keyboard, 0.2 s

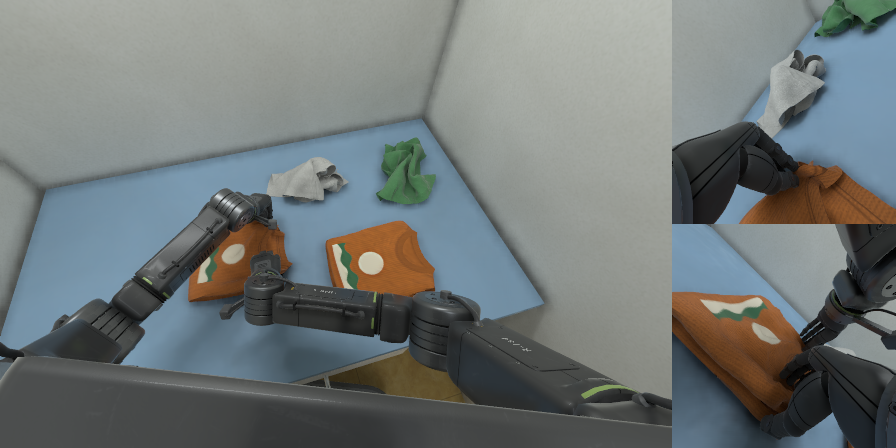R -168 667 276, -3 99 12, -28 -12 95, 49, tips 13 9 105, 18 70 106, 3 70 105, -10 70 102, -22 69 93. L -183 664 437, 0 100 0, -15 0 -99, 0, tips 13 -29 106, 21 -40 105, 2 -42 107, -10 -38 102, -23 -40 92. Base. Head 6 57. Camera 1495, 0 84 54, 100 0 0

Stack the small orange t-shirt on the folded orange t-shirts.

R> w2 x7 thumb 0 3 0 index 0 -3 0 middle 0 -4 0 ring 0 -4 0
